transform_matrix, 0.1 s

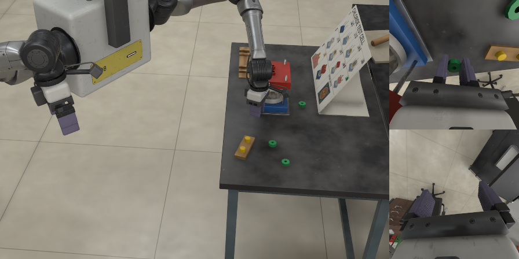R 334 -382 1310, 14 6 -99, 92 -37 10, 94. L 314 449 869, 0 0 -100, 24 -97 0, 26. Base. Camera 1253 -976 2088, -52 60 -61, 75 66 0
right matrix: 0.364 0.922 0.135 0.334 0.925 -0.374 0.060 -0.382 0.105 0.103 -0.989 1.310; gripper: 0.094
left matrix: 0.970 0.245 0.003 0.314 0.245 -0.970 0.002 0.449 0.004 -0.001 -1.000 0.869; gripper: 0.026
base: 0.000 0.000 0.000

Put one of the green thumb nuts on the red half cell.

left matrix: 0.924 0.383 -0.005 0.310 0.383 -0.924 0.001 0.455 -0.005 -0.003 -1.000 0.915; gripper: 0.016
